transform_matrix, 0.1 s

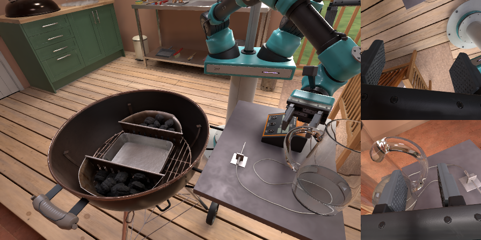R 782 113 927, 87 -40 -27, -44 -90 -7, 45. L 443 256 1087, 19 -1 -98, -70 -70 -13, 94. Camera 1211 -50 1255, -74 -25 -62, -28 96 -5
right matrix: 0.215 -0.437 0.873 0.782 -0.184 -0.896 -0.403 0.113 0.959 -0.074 -0.273 0.927; gripper: 0.045
left matrix: 0.689 -0.699 0.192 0.443 -0.711 -0.703 -0.013 0.256 0.144 -0.128 -0.981 1.087; gripper: 0.094

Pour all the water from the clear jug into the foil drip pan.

right matrix: 0.216 -0.436 0.874 0.782 -0.184 -0.897 -0.402 0.113 0.959 -0.074 -0.274 0.927
left matrix: 0.688 -0.699 0.192 0.443 -0.711 -0.703 -0.013 0.256 0.144 -0.128 -0.981 1.087
